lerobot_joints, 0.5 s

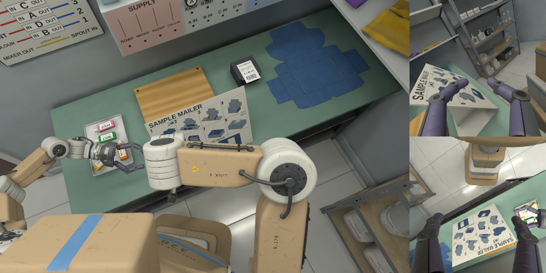R joints 128 2 -87 104 -84 37 105, 279 -48 441, 0 0 -100, 0 100 0, 126, tips 0 -74 146, 0 74 147. L joints 36 50 -54 85 -46 41 93, 368 154 236, 4 -97 -23, -92 5 -38, 35, tips 0 26 146, 0 -25 147. Torso joints 602. Base. Camera 124 -166 1173, 36 10 -93, 16 -99 -4
{"right_j1.pos": 127.7, "right_j2.pos": 1.6, "right_j3.pos": -87.0, "right_j4.pos": 104.0, "right_j5.pos": -83.7, "right_j6.pos": 37.1, "right_j7.pos": 105.4, "right_grip.pos": 100, "right_thumb_x.pos": 0.0, "right_thumb_y.pos": -74.4, "right_thumb_z.pos": 146.1, "right_index_x.pos": 0.0, "right_index_y.pos": 73.6, "right_index_z.pos": 146.7, "left_j1.pos": 35.7, "left_j2.pos": 50.3, "left_j3.pos": -53.9, "left_j4.pos": 85.3, "left_j5.pos": -46.0, "left_j6.pos": 41.3, "left_j7.pos": 93.4, "left_grip.pos": 28, "left_thumb_x.pos": 0.0, "left_thumb_y.pos": 25.9, "left_thumb_z.pos": 146.4, "left_index_x.pos": 0.0, "left_index_y.pos": -25.4, "left_index_z.pos": 146.8, "t1.pos": 602.0, "forward.pos": 0.0, "left.pos": 0.0, "turn_left.pos": 0.0}

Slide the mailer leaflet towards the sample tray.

{"right_j1.pos": 127.7, "right_j2.pos": 1.6, "right_j3.pos": -87.0, "right_j4.pos": 103.9, "right_j5.pos": -83.7, "right_j6.pos": 37.1, "right_j7.pos": 105.4, "right_grip.pos": 100, "right_thumb_x.pos": 0.0, "right_thumb_y.pos": -74.4, "right_thumb_z.pos": 146.1, "right_index_x.pos": 0.0, "right_index_y.pos": 73.6, "right_index_z.pos": 146.8, "left_j1.pos": 17.8, "left_j2.pos": 40.4, "left_j3.pos": -36.4, "left_j4.pos": 74.9, "left_j5.pos": -40.6, "left_j6.pos": 32.2, "left_j7.pos": 133.5, "left_grip.pos": 28, "left_thumb_x.pos": 0.0, "left_thumb_y.pos": 25.9, "left_thumb_z.pos": 146.4, "left_index_x.pos": 0.0, "left_index_y.pos": -25.1, "left_index_z.pos": 146.9, "t1.pos": 602.0, "forward.pos": 0.1, "left.pos": 0.0, "turn_left.pos": 0.0}
